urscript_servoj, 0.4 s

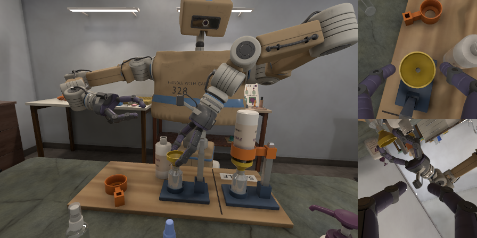R joints 58 68 -69 118 -13 35 7, 363 -128 228, 8 99 -8, -85 11 52, 29, tips 0 -23 146, 0 23 147. L joints 111 19 -109 111 -43 -5 -153, 414 13 127, 25 -48 -84, -91 -42 -2, 65, tips 0 41 146, 0 -40 147. Torso joints 401. Base. Camera 831 123 325, -94 -24 -23, -26 97 3
servoj([1.0186, 1.1892, -1.2125, 2.0520, -0.2324, 0.6129, 0.1268]) # right
rq_move(195) # right
set_thumb([0.000, -0.023, 0.146]) # right
set_index([0.000, 0.023, 0.147]) # right
servoj([1.9375, 0.3329, -1.9019, 1.9416, -0.7562, -0.0919, -2.6660]) # left
rq_move(124) # left
set_thumb([0.000, 0.041, 0.146]) # left
set_index([0.000, -0.040, 0.147]) # left
set_torso([0.401])
set_base([0.000, 0.000, 0.0000])

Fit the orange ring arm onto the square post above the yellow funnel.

servoj([1.0768, 1.1850, -1.2168, 2.0625, -0.3285, 0.5250, 0.1270]) # right
rq_move(174) # right
set_thumb([0.000, -0.028, 0.146]) # right
set_index([0.000, 0.029, 0.147]) # right
servoj([1.9804, 0.3685, -1.8805, 1.9812, -0.7807, -0.0602, -2.6428]) # left
rq_move(123) # left
set_index([0.000, -0.041, 0.147]) # left
